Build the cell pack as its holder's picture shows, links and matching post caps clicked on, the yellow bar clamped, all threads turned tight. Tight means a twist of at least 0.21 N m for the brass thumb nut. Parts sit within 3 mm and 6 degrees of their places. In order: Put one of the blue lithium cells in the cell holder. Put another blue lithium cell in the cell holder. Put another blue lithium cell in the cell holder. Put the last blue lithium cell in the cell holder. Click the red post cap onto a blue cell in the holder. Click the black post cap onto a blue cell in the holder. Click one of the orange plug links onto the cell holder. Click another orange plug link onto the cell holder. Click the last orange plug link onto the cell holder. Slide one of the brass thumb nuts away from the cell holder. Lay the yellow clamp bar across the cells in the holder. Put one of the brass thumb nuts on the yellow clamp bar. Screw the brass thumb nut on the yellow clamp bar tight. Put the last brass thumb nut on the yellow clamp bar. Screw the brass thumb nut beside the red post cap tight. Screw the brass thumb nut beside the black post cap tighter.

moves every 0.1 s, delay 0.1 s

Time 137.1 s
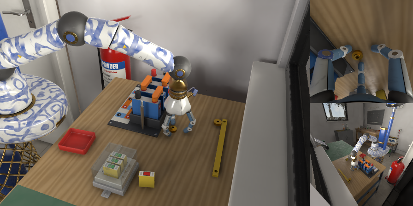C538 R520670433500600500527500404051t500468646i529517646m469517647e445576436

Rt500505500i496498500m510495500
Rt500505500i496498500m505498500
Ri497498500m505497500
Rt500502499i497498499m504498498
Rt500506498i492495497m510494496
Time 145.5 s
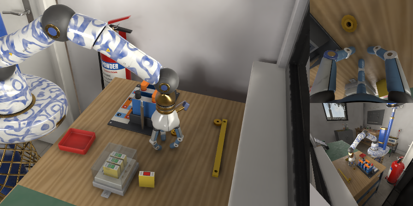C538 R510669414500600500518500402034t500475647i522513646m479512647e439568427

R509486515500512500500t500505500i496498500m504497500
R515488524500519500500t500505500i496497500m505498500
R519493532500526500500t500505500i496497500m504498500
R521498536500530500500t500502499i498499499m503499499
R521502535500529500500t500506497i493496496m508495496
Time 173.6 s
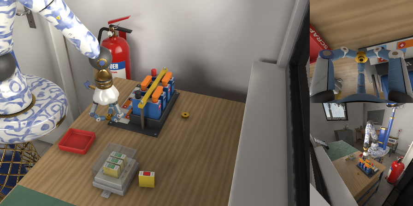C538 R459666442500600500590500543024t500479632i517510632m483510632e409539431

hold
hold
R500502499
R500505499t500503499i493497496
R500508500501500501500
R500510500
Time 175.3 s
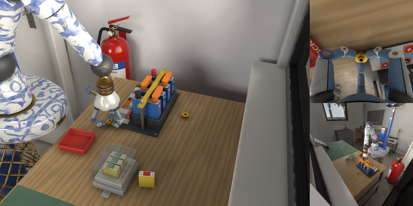C538 R459672442500600500591500542025t500479632i517510632m482510632e414543430

Rt500497500i502501500m498501500
Rt500497500i503502500m498501500
R500498500t500492500i509505500m492505500
R500497500i510506500m491506500
R500494500i506504500m494504500
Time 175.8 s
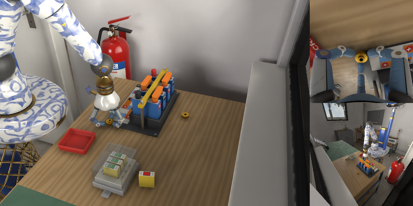C538 R459672442500600501591500542038t500472632i523513632m477513632e413542430

R500491499m498502501
R500486499
R500482500i499500501
R500483500
R500488500
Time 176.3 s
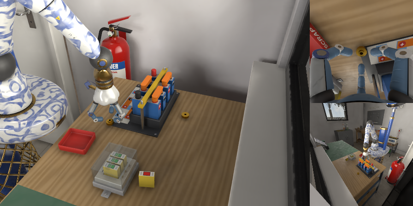C538 R459665442500600500591500542047t500469632i527516633m473516633e409540431

hold
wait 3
Rt500500501
Rt500494506i505503505m495503505
Rt500480513i519511513m481511513
Rt500466514i530517514m470517514
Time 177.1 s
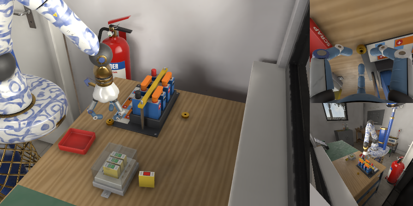C538 R459663442500600501591500542048t500467634i528516634m472516634e407538431

Rt500461509i534519509m466519509
Rt500470502i528516502m473516502
Rt500482498i516509498
hold
Rt500497499m498501499
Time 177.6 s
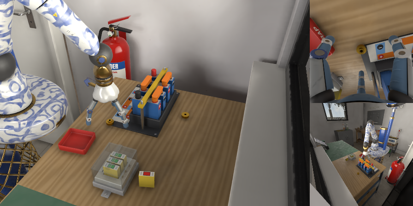C538 R459663442500600501591500542142t500421647i570540647m431540647e407538431

hold
Rt500506500i498499500m502498499
Rt500514500i492496500m507496500
R499500500i489494500m510494500
Rt500509500i490494500m510494500
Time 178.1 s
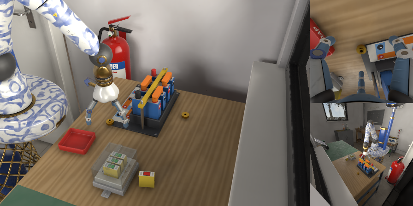C538 R459663442500600501591500542133t500428647i565538647m434538647e407538431

Rt500506500i490494500m510494500
Ri490494500m510494500
Rt500504500i490494500m510494500
Rt500505500i490494500m510494500
Rt500507500i490494500m510494500
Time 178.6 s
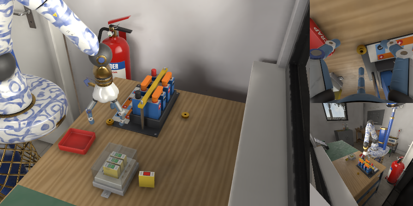C538 R459663442500600501591500542103t500437647i550529647m450529647e407538431

Rt500508500i490494500m510494500
Rt500509500i490494500m510494500
Rt500509500i490494500m510494500
Rt500508500i490494500m511494500
Rt500509500i496497500m505497500
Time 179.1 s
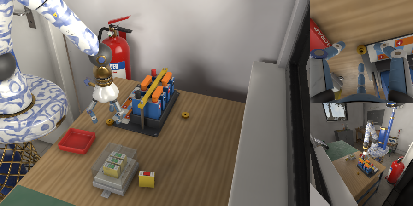C538 R459663442500600501591500542072t500450647i535520647m464520647e407538431

Rt500512500i495497500m505497500
Rt500512500m503498500
Rt500501499i497499499m503498499
Rt500503499i492496498m508496498
Rt500504500i499500500m501500500
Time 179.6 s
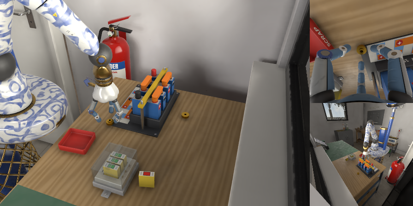C538 R459663442500600501591500542054t500461646i529517646m471516646e407538431

Rt500505500i497498500m503498500
Rt500507499i494496498m506497498
Rt500499500i502501500m498501500
Rt500500501i504502501
Rt500499501
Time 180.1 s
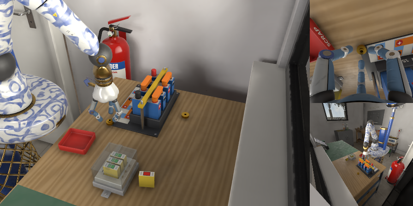C538 R459663442500600501591500542044t500467646i525514645m475514645e407538431

R499500500
R499501500
R499501499
R499501499
hold
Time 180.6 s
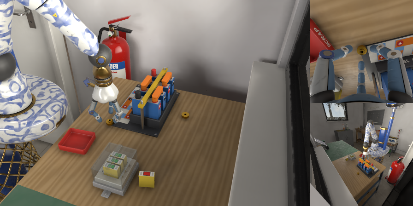C538 R458663442500600501591500542050t500467647i528516647m472516646e407538431

R499501500
R499501500
R499501500
R499501499
R499501499
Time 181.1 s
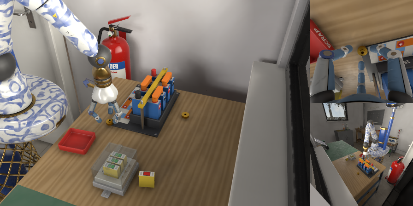C538 R458664442500600501591500542050t500467647i529516647m472516646e407538431

hold
R499501500499500500500
R498501500
hold
R499500500
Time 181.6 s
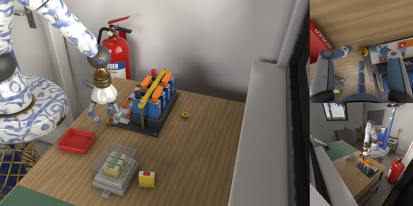C538 R457664442500600500591501542050t500467647i529516647m472516646e407538431

R499501500
R499501499
R499501499
R499501500
R499501500
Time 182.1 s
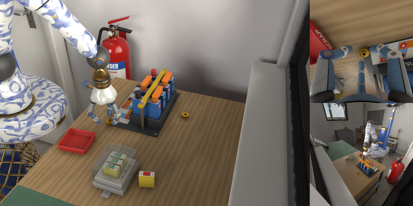C538 R457665441500600500591500542050t500467647i529516647m472516646e407538431

R499501499
R499501499
R499501500
R499501500
hold
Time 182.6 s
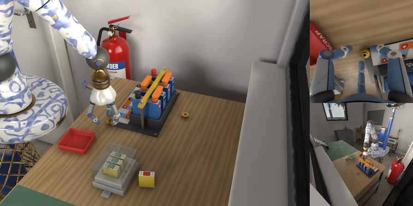C538 R456666441500600500591500542050t500467647i529516647m472516646e407539431

R499502499
R499503500500500499500
R499505500
R500507500
R500506500
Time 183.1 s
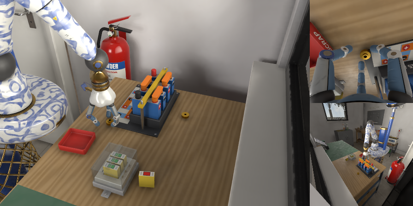C538 R456668441501600500591500542050t500467647i529516647m472516646e408539431

R500504500
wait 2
R500500500
hold
Rt500503500i497499500m501499501
R500500500t500509500i493496500m506496501
Rt500504500i498499500m502499500
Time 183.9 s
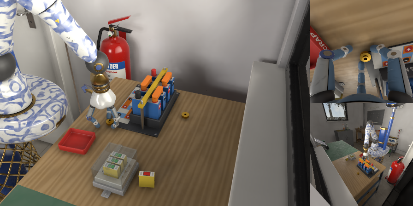C538 R456669441500600500591500542049t500467647i528516647m472516646e409540431

Rt500505499i493496498m507496498
Rt500502500i498499500m503499500
Rt500505500i496498500m504498500
Ri497498501m503498501
Rt500502499i497498499m504498499
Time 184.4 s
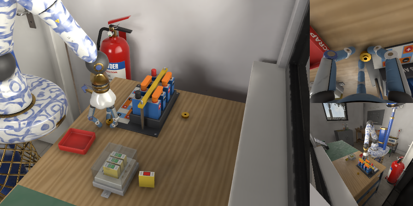C538 R456669441500600500591500542035t500475647i522513646m477513647e410540431

Rt500505497i491495496m510495496
Rt500510495i485492492m515492492
Rm515492492
R500500500
hold
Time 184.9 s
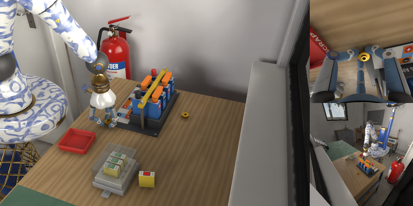C538 R456669441500600500591500542022t500485642i520506644m480508645e410540431

hold
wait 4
R500497500
R500494500
R499486499500501500500
R499480498501503499500
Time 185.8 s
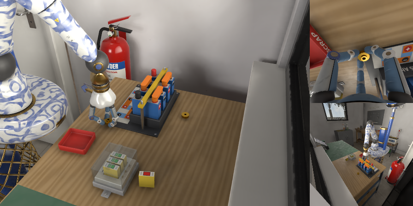C538 R456668441500600500591500542021t500486642i520506644m480508645e409539431

R498477493503509497500
R496478487506517496500t500501500i486499495
R494483481510524495500
R493489478513529493500
R492494476515531494500m514496494
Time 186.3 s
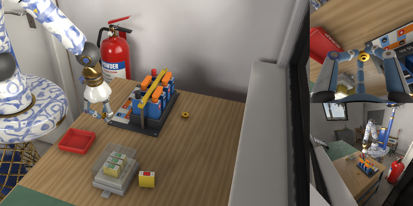C538 R455658436507599507598492520022t500486643i520506644m480508645e396534431

R492496475516532495500t500502499
R492497475517532496500
R492497475518531497500e482504475
R492498476520530499500
R492499475521529500500
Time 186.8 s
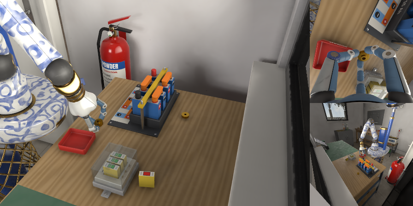C538 R451655424525593527590487459021t500486642i520506644m480508645e386534422

R492500475522528501500
R492500476523527502500
R492500476524526503500
R493499476525526505500
R492500476526524506500
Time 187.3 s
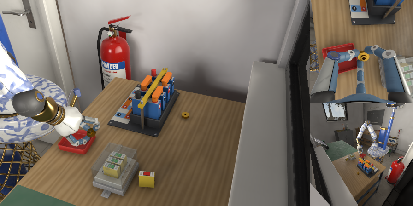C538 R448654412542578546557517420021t500486642i520506644m480508645e379540406

R492501476527523506500
R492504476528522507500
R493506477528520508500
R493508477529518509500
R493509476530517510500
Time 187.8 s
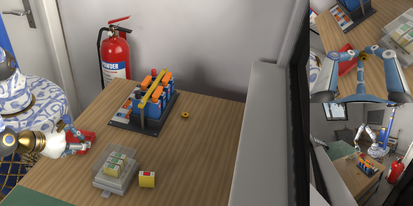C538 R444655399555558560517563424021t500486642i520506644m480508645e375551391

R493509477530515510500
R493510478529514510500e495535475
R494512481526511509500i486500495
R495512485520508507500
R498512491512504505500
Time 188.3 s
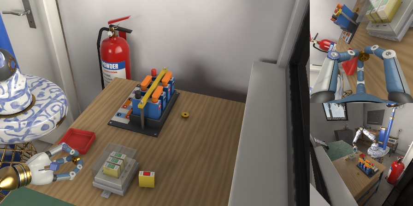C538 R441660387563534570486593467021t500486642i520506644m480508645e374569377

R499511497505502502500
R500508500
R500505500500500500500
hold
hold
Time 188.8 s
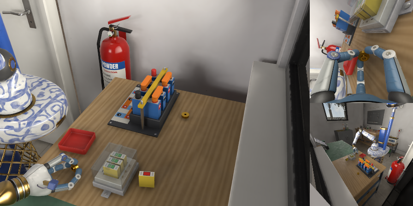C538 R440665385564529571480596479021t500486642i519506644m480508645e374576373

hold
R500501500
R500503500m514497494
R500504500
R500504500
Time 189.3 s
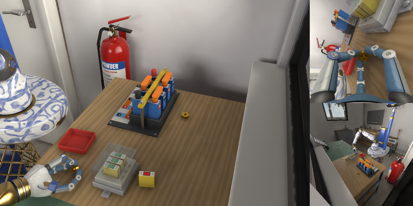C538 R440666385564529571480596479021t500486642i519506644m480508645e374577373

R500504500m514496494
R500503500
R500503500
R500503500
R500503500
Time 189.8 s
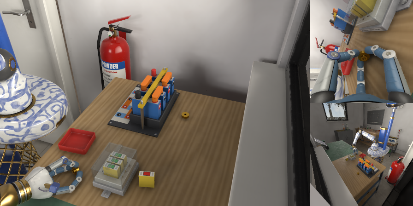C538 R441668385564529571480596478021t500486642i519506644m480508645e375578372

R500499500
R500499500
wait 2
Rm514497494
hold
Rt500499500i488501496m512499496
R499500499t500498501i491503498m509500498
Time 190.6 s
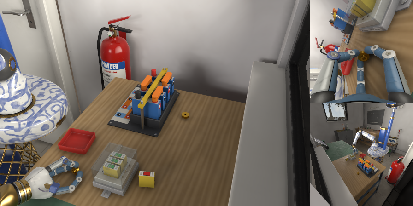C538 R441668385564529571480596478021t500486642i519506644m480508645e375578372

R498501498t500497501i492504498m507501498
R497501498t500496502i495502499m506500498
R497501498i496502499m506500498
R498500498t500497501i496502499m505501498
R498500498m505501499
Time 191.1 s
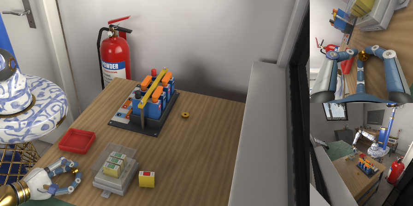C538 R440668384564529571480596479025t500482644i520507645m479508645e374579372

Rt500498500i496502499m504502499
hold
R500500500i497502499
hold
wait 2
Rt500500501
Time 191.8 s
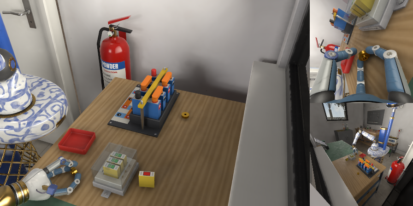C538 R439668384564529571480596478028t500479645i521509645m479508645e374579372

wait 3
R500499500t500499500i497502500m503502500
Rt500495501i501504501m499504501
R500498500t500490501i506506501m494506501
R500496500t500490501i507507501m493507501
R501495501497500503500i507506501m493507500
R502495502492500507500i505504501m494505500
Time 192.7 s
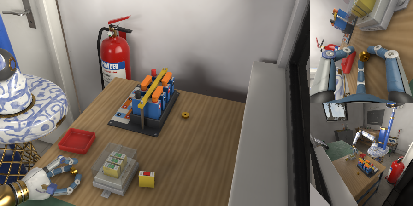C538 R439667384564529571480596478040t500471646i524513646m476513646e374578372

R503495504486500513500i502501500m498502500
R503495504481500518500m500500501
R504496505478500521500m501499500
R504498504477500521500m501499500
R505499504477500521500
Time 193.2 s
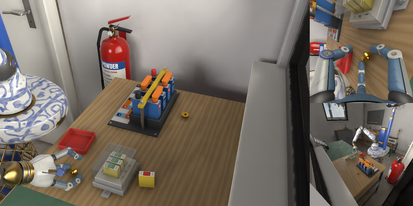C538 R440666385553562558458578454049t500468647i528516646m471517647e382558386

R504501505477500522500
R504501505478500522500
R505501505478500522500
R505502505478500521500
R505503505478500520500
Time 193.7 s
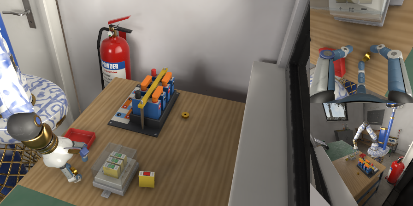C538 R441667386522595524436533430049t500468647i528516646m472516647e396543409

R503502503483500516500
R502501502489500511500
R500501500494500506500
R500501500
hold
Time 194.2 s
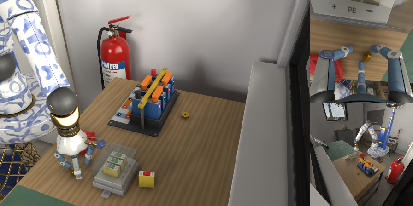C538 R442668387499600498433498426049t500468647i528516646m472516647e408541425

hold
R498501499t500503500i498499500m502499500
R496501499500501501500t500508500i493496500m507496500
Rt500503500i498499500m502499500
R499500500t500504499i495497499m506496498
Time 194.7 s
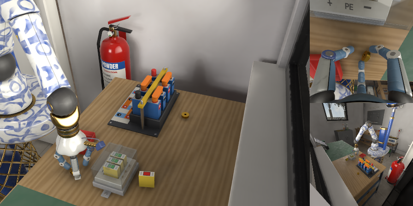C538 R441668387497600498432496427041t500473647i525514646m475514647e408541425

Rt500502500i499500500m502499500
Rt500505500i497498500m504498500
Ri497498501
Rm503498500
Ri499500500m500499500
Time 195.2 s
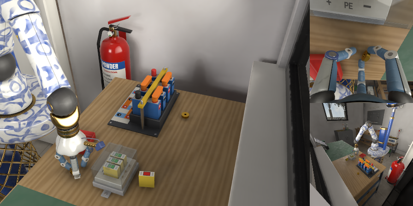C538 R441668387497600498432496427032t500477646i522512647m479512646e408541425

Rt500504499i495498498m505497498
Rt500507497i491495496m509495496
Rt500509496i488494494m512494494
Rt500506497i489495495m511495495
Rt500494503i498502501m500503502
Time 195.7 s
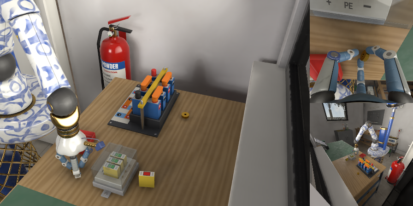C538 R441668387497600498432496427022t500485643i520509645m481508645e408541425

Rm500505503
Ri498503502m500505502
Ri497502501m501503501
Rm502502500
hold
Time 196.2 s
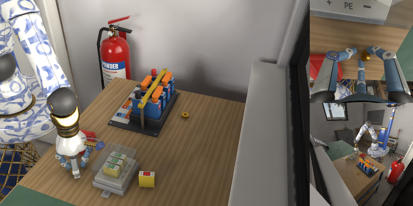C538 R441668387497600497432496427030t500478647i521512648m479512648e408541425

Ri497500499m503501499
Ri496499499m503500499
R500499500
R500497500500500499500i496498498m503499499
R499494499503500497500m503499498
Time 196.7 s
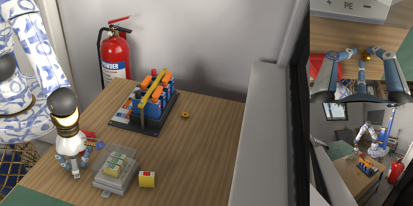C538 R441668387497600498432496427030t500478647i520512648m480513648e408541425

R498492499507500494500i496498498m504498498
R498492498513500488500i496499498
R497494498518500483500
R496497496521500480500i495499498m505499498
R497499495522500478500
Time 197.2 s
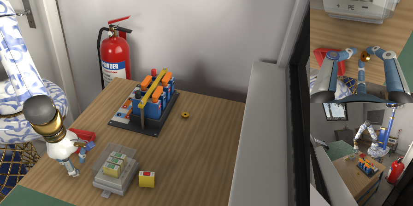C538 R440665387516597519434525429029t500478647i520511647m479512647e399540417

R497500495522500478500m506498498
R496501495522500478500
R496503496523500478500e471534450
R496504496523500478500
R496505496521500479500i495500498
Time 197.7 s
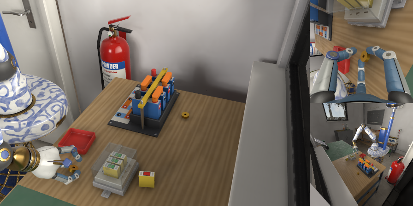C538 R440665386549569554453573450029t500478647i520511647m480511647e386552393

R497507497519500481500m506499498
R498508498514500486500i494500498m507499498
R499507499509500491500
R499505500
R499504500i494499498m507498498
